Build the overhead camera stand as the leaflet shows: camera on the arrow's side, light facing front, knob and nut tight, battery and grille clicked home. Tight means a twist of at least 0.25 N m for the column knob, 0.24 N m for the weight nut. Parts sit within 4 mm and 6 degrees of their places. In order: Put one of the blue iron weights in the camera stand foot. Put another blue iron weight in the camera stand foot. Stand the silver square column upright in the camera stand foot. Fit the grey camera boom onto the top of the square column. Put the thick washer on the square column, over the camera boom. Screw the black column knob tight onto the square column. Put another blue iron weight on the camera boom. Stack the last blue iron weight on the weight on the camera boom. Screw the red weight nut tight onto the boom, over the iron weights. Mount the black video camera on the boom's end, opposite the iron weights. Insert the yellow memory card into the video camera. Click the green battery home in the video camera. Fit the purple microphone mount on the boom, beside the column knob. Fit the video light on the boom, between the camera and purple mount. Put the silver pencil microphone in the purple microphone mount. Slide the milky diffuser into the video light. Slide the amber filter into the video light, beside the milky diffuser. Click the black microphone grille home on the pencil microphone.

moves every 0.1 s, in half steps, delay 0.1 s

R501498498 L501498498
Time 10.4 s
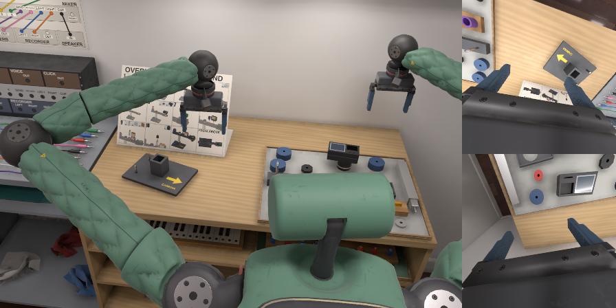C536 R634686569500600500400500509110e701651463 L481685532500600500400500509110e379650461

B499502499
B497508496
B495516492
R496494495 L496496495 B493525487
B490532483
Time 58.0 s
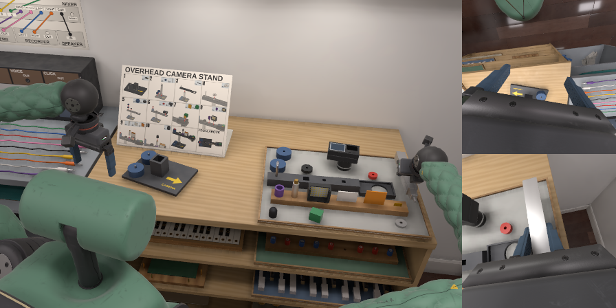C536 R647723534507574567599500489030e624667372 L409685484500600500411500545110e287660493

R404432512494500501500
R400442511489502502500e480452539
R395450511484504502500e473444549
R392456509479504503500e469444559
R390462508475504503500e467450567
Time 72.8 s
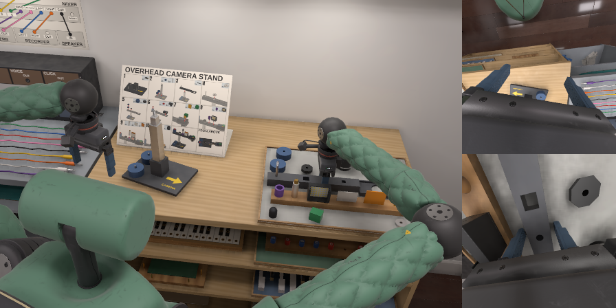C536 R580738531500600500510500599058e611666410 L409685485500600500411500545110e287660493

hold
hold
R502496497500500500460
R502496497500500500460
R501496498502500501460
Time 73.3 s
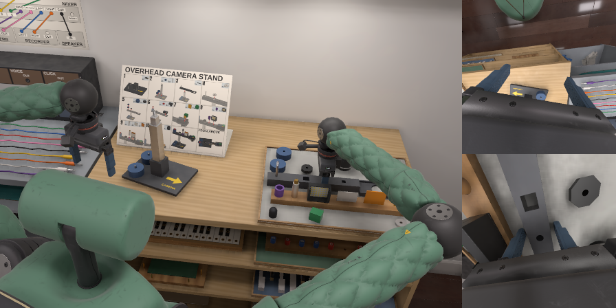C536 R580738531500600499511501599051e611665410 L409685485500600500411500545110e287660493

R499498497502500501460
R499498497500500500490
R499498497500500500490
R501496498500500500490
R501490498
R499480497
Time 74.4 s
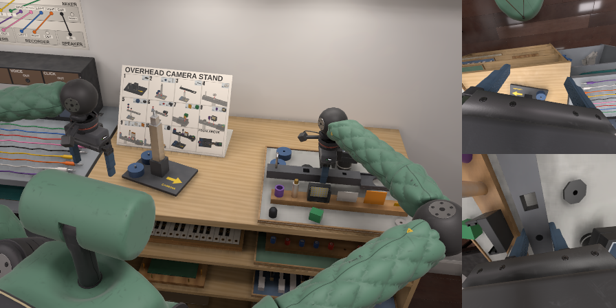C536 R578727531499600500512500599040e611661408 L409685484500600500411500545110e287660493

R443398499500506500500
R435406498500506500500
R425410499500508500500
R420420498500508500500e465458532
R413426499500508500500e461458534
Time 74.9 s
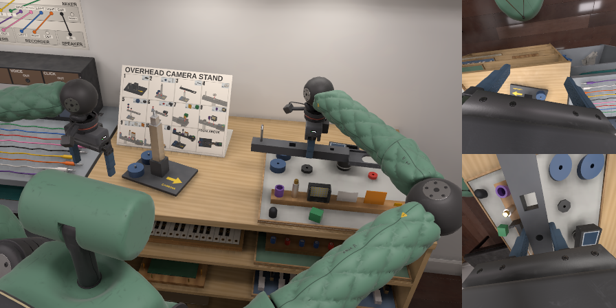C536 R563702532500600500519500598040e605649412 L409685485500600500411500545110e287660493

R408430498500506500500e460460536
R404434498500506500500e458466539
R403440499500508500500e455466540
R401446498501508503500e454468542
R398448499501506503500e451468542
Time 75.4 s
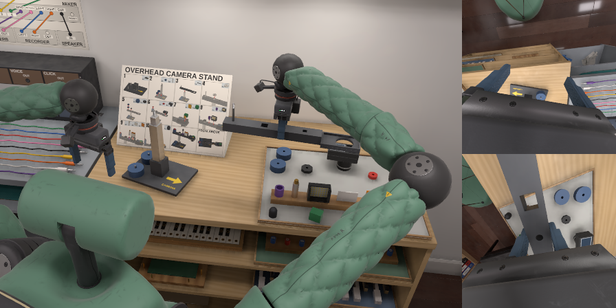C536 R539686532501600500526500597040e595637418 L409685485500600500411500545110e287660493

R398450499502508501500e447470545
R394456498500508500500e444472547
R394458498500506500500e441472547
R393462500500506500500e438472548
R393466500502508501500e436476547
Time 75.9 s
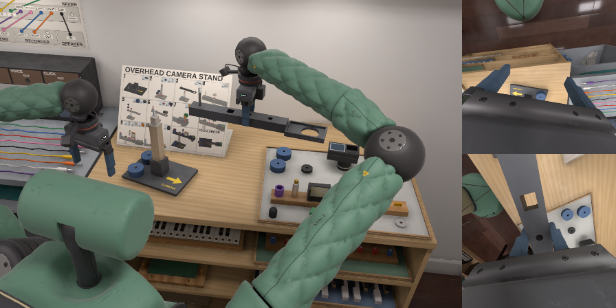C536 R512674532500600500532500595040e582627427 L409685485500600500411500545110e287659493

R391468499502508501500e434476548
R391472496500506500500e432480547
R390474498500506500500e426480548
R388478499500506500500e425484547
R390482501502506501500e425486547
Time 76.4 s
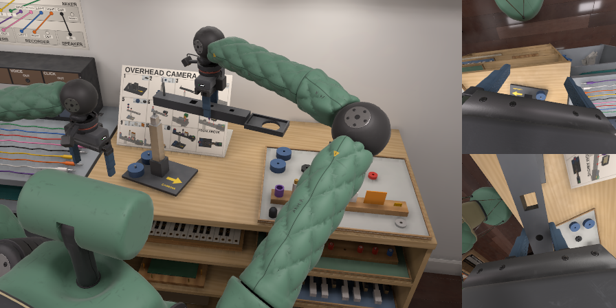C536 R484668533500600500539500592040e566620436 L409685485500600500411500545110e288659493

R390490498501506503500e423490546
R392500497e423494546
R404508498500502500500
R433514497
R459520497
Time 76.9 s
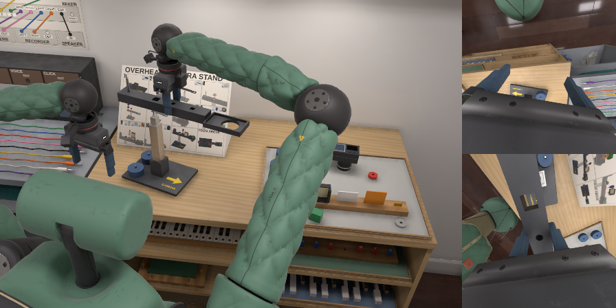C536 R456668533500600500543500590040e547615445 L409685485500600500411500545110e288659493

R486512496
hold
R502494497
hold
hold
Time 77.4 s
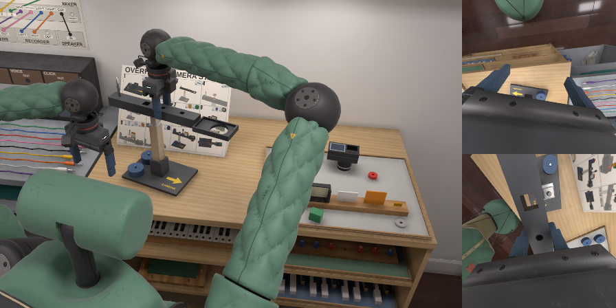C536 R450671533500600500543500590040e544616448 L409685485500600500411500545110e288659493

hold
R509496508
R514498519
R517502525
R514508523502502501500
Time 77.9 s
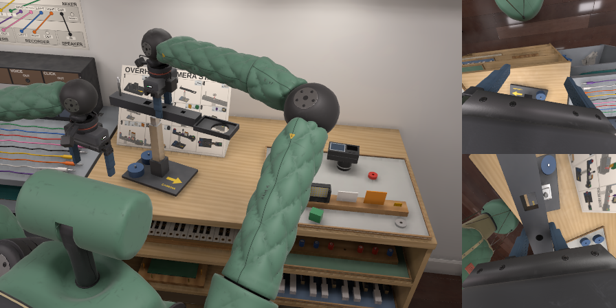C536 R451672536500600500543500590040e544617449 L409685484500600500411500545110e288659493

R511510516
R508512510502500501500
R505512503
R503514499
R501510498
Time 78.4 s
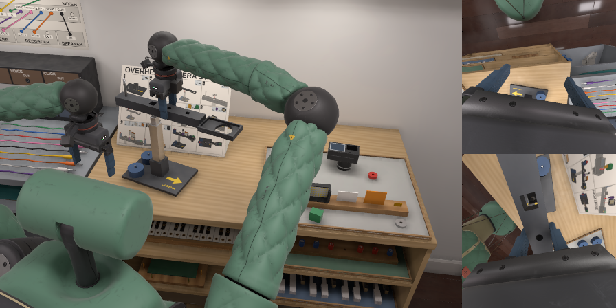C536 R454676540500600500543500590040e545621451 L409685485500600500411500545110e288659493

R501508498
R502506497
R502506497
R502504497
R500502496
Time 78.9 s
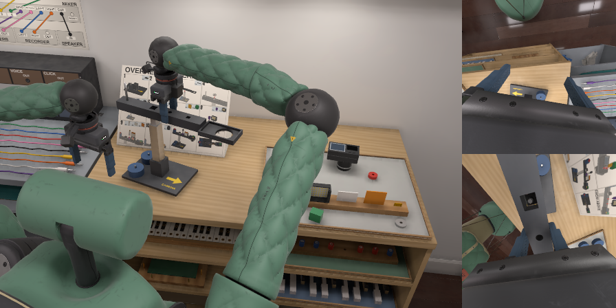C536 R454679541500600500543500590040e546622452 L409685485500600500411500545110e288659493

R500500496
hold
hold
hold
R501504498e491508511
R501514498e492512512
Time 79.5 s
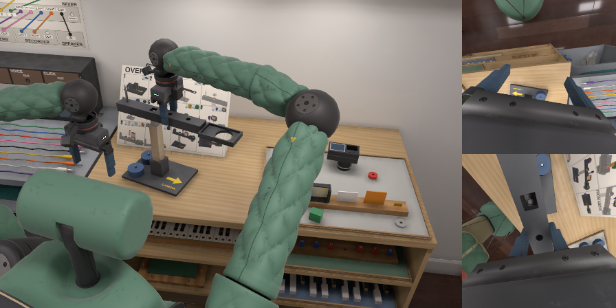C536 R454681540500600500543500590040e546622452 L409685485500600500411500545110e288659493

R500518496e493516515
R500516496e496516514
R500512496
R500506496
R500500496
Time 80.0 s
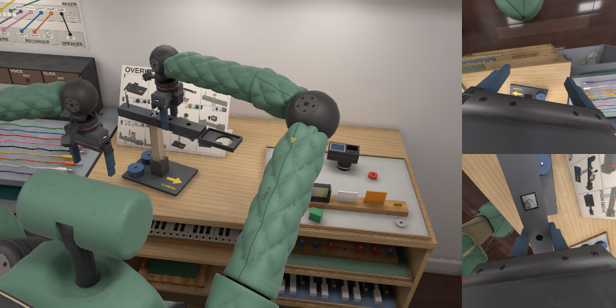C536 R454686540500600500543500590040e546623453 L409685485500600500411500545110e288659493

hold
hold
R501498498500500500512
hold
hold
hold
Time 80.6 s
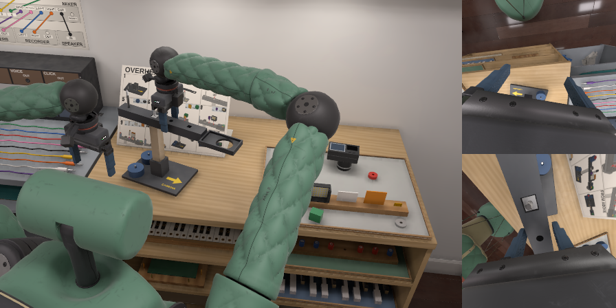C536 R454686540500600500543500590052e546624453 L409685484500600500411500545110e288659493

R502488497
R502470497
R509450494500502500500
R521436490500504500500
R547438483500506500500
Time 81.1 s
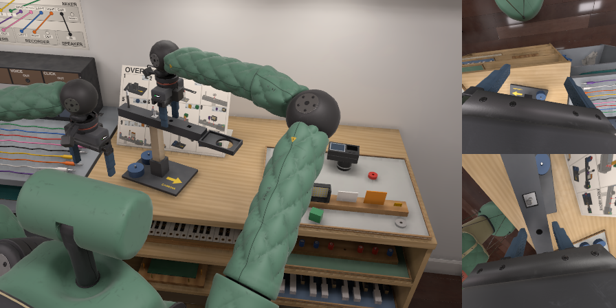C536 R455680540500600500544500590052e546622452 L409685485500600500411500545110e288659493

R578456474500510500500e543488466
R602474468500514500500e561494456
R608486465500514500500e568500453
R607496467500514500500e569508456
R604502467500514500500e566512457
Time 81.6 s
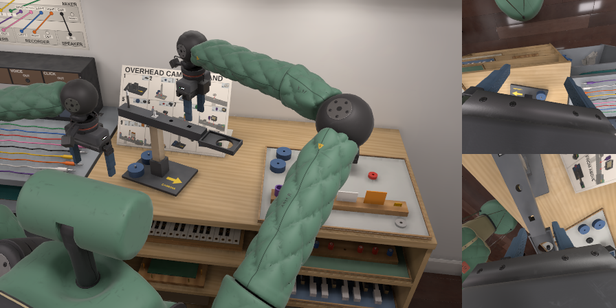C536 R477672534499600500553500585052e560618440 L409685484500600500411500545110e288659493

R607506467500516500500e565516454
R605508466500516500500e564516453
R608510465498516499500e562518452
R607512464498516499500e558520454
R605516466500516500500e555522452
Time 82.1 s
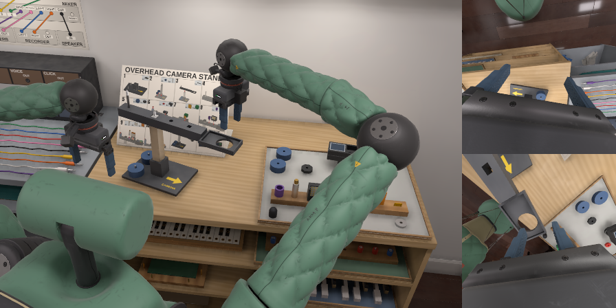C536 R504675526499600500564500577052e578620425 L409685484500600500411500545110e288659493

R604516467500516500500
R607518467500516500500
R603518466500516500500
R605522466498518499500e546524451
R605522466498518499500e541522451
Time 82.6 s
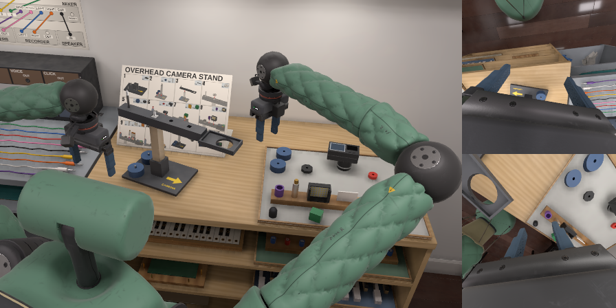C536 R531680518499600500575500566052e594626409 L409685485500600500411500545110e287659493

R603522466501518498500e540526452
R602524468501518498500e539532454
R606526468500518500500e538532453
R604528467500516500500e534532455
R604528467500516500500e533532457
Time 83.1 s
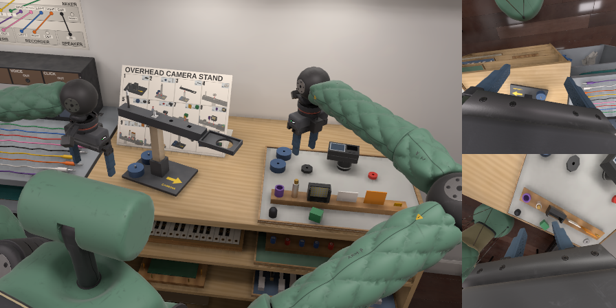C536 R558687510499600500584501553052e605632393 L409685485500600500411500545110e287660493

R603530466500518500500e532534458
R600532467500518500500e529534459
R600534467499516497500
R600534467499516497500
R598534470500516500500
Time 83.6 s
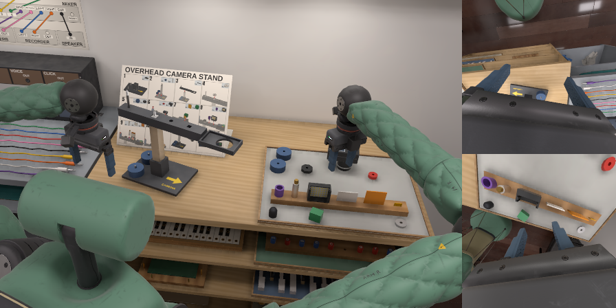C536 R585696502500600500592500540052e613641379 L409685484500600500411500545110e287660493

R601540470500516500500e520534470
R599544469500514500500e517532473
R594544468501514498500e516532475
R593546470501514498500e516534479
R593552470500514500500e515534481
